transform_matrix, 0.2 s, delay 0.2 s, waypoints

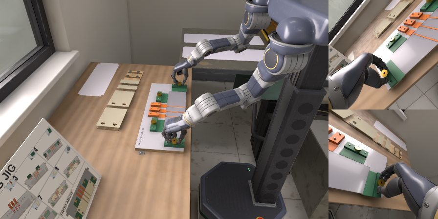R 418 -229 870, 0 0 -100, 97 -23 0, 20, tips 16 29 125, 25 64 126, 6 64 125, -10 43 56, -22 42 51. L 418 229 869, -1 0 -100, -97 23 1, 20, tips 13 -30 124, 25 -63 125, 8 -66 126, -10 -43 56, -22 -42 51. Base. Camera 397 978 1578, 7 -80 -60, -100 -9 1
right matrix: 0.227 0.974 -0.002 0.418 0.974 -0.227 0.004 -0.229 0.003 -0.003 -1.000 0.870; gripper: 0.020; thumb: 0.016 0.029 0.125; index: 0.025 0.064 0.126; middle: 0.006 0.064 0.125; ring: -0.010 0.043 0.056; little: -0.022 0.042 0.051
left matrix: -0.227 -0.974 -0.007 0.418 -0.974 0.227 0.000 0.229 0.002 0.007 -1.000 0.869; gripper: 0.020; thumb: 0.013 -0.030 0.124; index: 0.025 -0.063 0.125; middle: 0.008 -0.066 0.126; ring: -0.010 -0.043 0.056; little: -0.022 -0.042 0.051
base: 0.000 0.000 0.000

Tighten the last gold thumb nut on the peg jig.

right matrix: -0.267 0.964 -0.006 0.417 0.964 0.267 0.007 -0.228 0.009 -0.004 -1.000 0.880; gripper: 0.027; thumb: 0.015 0.026 0.124; index: 0.024 0.067 0.125; middle: 0.006 0.068 0.125; ring: -0.010 0.042 0.058; little: -0.022 0.041 0.053
left matrix: 0.304 -0.953 -0.006 0.418 -0.953 -0.304 -0.004 0.230 0.002 0.007 -1.000 0.879; gripper: 0.028; thumb: 0.014 -0.025 0.124; index: 0.024 -0.068 0.125; middle: 0.006 -0.068 0.126; ring: -0.010 -0.043 0.060; little: -0.022 -0.041 0.054
